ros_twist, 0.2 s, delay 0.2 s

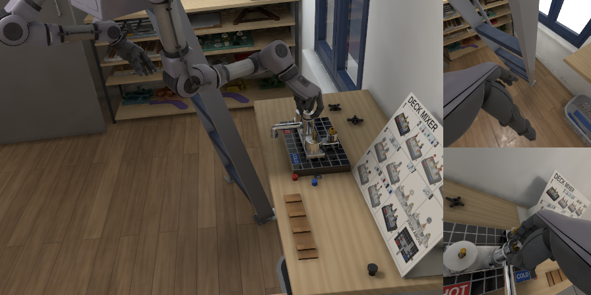R 448 -304 145, 0 1 -100, 42 -91 0, 27, tips 16 25 124, 22 68 126, 5 66 125, -12 43 56, -28 40 51. L 159 250 219, 9 -53 -84, -70 -63 32, 96, tips 15 12 123, 26 -105 124, 5 -106 125, -16 -106 122, -40 -102 103. Base. Camera -456 -1182 867, 44 70 -56, 80 -59 -10

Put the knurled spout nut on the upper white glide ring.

right_twist: {linear: {x: 0.001, y: -0.003, z: 0.005}, angular: {x: -0.01, y: 0.01, z: -2.08}}
right_gripper: {position: 0.030}
right_thumb: {thumb_x: -0.002, thumb_y: -0.005, thumb_z: 0.001}
right_index: {index_x: 0.000, index_y: 0.005, index_z: 0.000}
right_middle: {middle_x: 0.000, middle_y: 0.010, middle_z: 0.001}
right_ring: {ring_x: 0.000, ring_y: 0.000, ring_z: 0.000}
right_little: {little_x: 0.000, little_y: 0.000, little_z: 0.000}
left_twist: {linear: {x: 0.000, y: 0.000, z: 0.000}, angular: {x: 0.00, y: 0.00, z: 0.00}}
left_gripper: {position: 0.096}
left_thumb: {thumb_x: 0.000, thumb_y: 0.000, thumb_z: 0.000}
left_index: {index_x: 0.000, index_y: 0.000, index_z: 0.000}
left_middle: {middle_x: 0.000, middle_y: 0.000, middle_z: 0.000}
left_ring: {ring_x: 0.000, ring_y: 0.000, ring_z: 0.000}
left_little: {little_x: 0.000, little_y: 0.000, little_z: 0.000}
cmd_vel: {linear: {x: 0.000, y: 0.000}, angular: {z: 0.00}}
